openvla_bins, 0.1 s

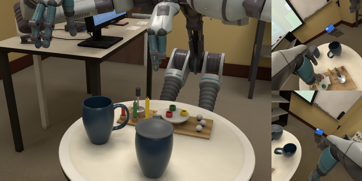R -220 -157 853, -1 92 40, -38 36 -85, 119, tips 21 -13 152, 30 130 154, 6 130 155. L 64 -86 879, 0 92 40, 17 -39 90, 22, tips 21 -28 153, 23 -86 155, 8 -54 93. Camera 474, 1 -92 -40

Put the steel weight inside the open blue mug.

128 128 128 128 128 128 255 128 128 128 128 128 128 128 128 128 117 133 139 129 127 125 18 129 118 126 130 138 125 128 128 126
